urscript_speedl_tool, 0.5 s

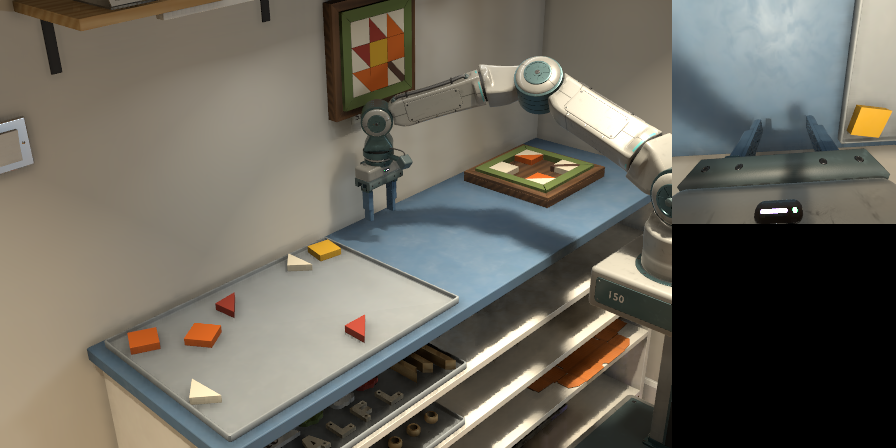R 63 850 1781, 1 100 0, -71 0 -70, 63. Base. Camera 918, -2 44 90, 100 5 0

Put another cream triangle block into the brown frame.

speedl(in_tool([0.000, 0.000, 0.000, 0.00, 0.00, 0.00]), a=5)
rq_move(110)
set_base([0.275, 0.000, 0.002])
